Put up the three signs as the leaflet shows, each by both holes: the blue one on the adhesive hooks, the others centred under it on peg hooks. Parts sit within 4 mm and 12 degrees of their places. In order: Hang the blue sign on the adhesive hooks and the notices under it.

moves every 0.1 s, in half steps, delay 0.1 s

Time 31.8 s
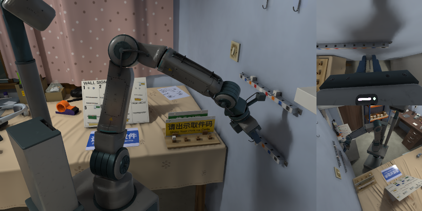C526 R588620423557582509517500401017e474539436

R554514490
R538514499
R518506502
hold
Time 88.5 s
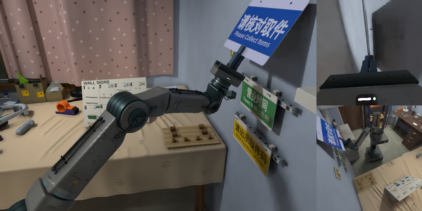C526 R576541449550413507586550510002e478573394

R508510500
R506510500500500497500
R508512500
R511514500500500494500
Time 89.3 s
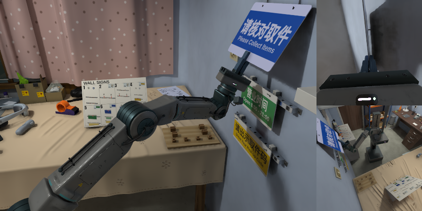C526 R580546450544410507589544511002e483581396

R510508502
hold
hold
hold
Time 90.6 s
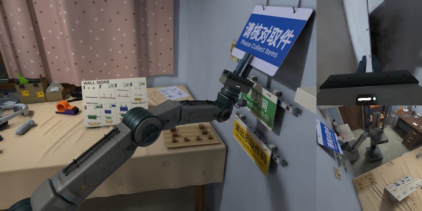C526 R582548450542409506590542511017e486587397

R530530502497500520500
R531528503497500523500
R530524502498500524500
R518524502498500518500
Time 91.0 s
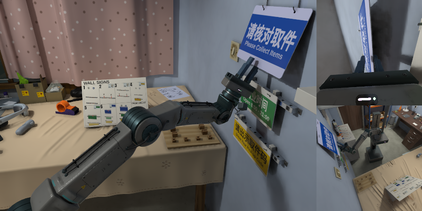C526 R587553450553415507584553510025e486586396

R503526500498500513503
R486528497498500507500
R470526495500500503507
R452526493
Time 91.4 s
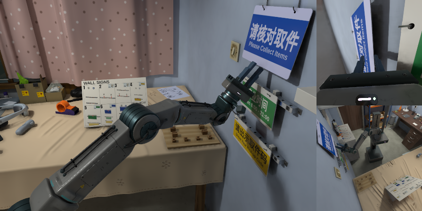C526 R588558450561421508578561510028e484582395

R435526493500500500510
R418524490
R413522490500500500505
R425518491
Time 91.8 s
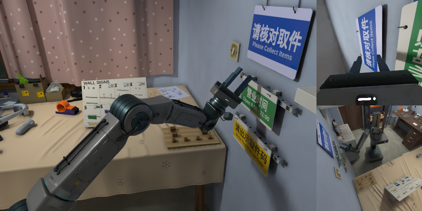C526 R576564449561421509578562510045e478573394

R446514493501502499500
R472508497
hold
R497498500
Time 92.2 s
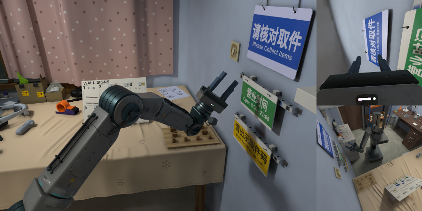C526 R565567447561421508578562509050e473567393

hold
hold
hold
hold
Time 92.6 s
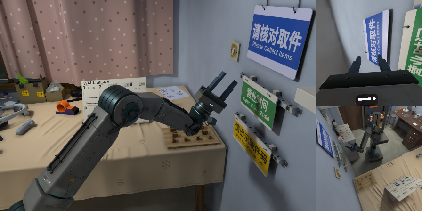C526 R564567447561421508578562509050e473567393

hold
hold
hold
hold
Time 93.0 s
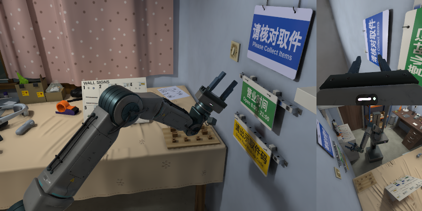C526 R564567447561421508578561509050e473567393

done
